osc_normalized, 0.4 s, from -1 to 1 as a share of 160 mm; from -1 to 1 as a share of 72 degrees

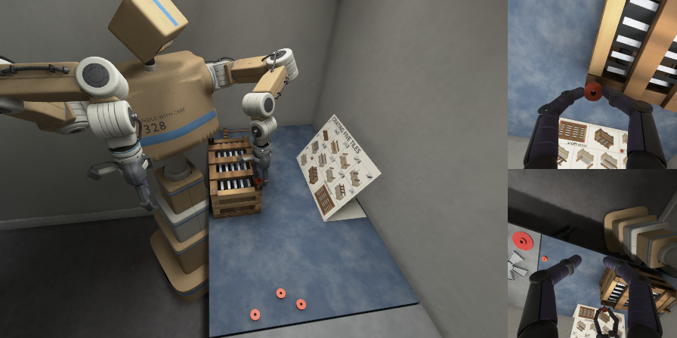R 389 -204 349, 0 0 -100, -97 23 0, 33, tips 0 -25 146, 0 24 146. L 401 172 194, -1 -1 -100, -98 21 1, 23, tips 0 22 146, 0 -18 146. Base. Camera 862 -246 821, -56 48 -68, 63 77 2

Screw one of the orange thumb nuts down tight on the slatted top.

[0.000, 0.000, 0.000, 0.000, 0.000, 0.000, 0.48, 0.000, 0.000, 0.000, 0.000, 0.000, 0.000, -0.002, -0.005, -0.026, 0.000, 0.000, 0.000, 0.88, 0.000, -0.010, -0.003, 0.000, 0.010, -0.003, 0.000, 0.000, 0.000]
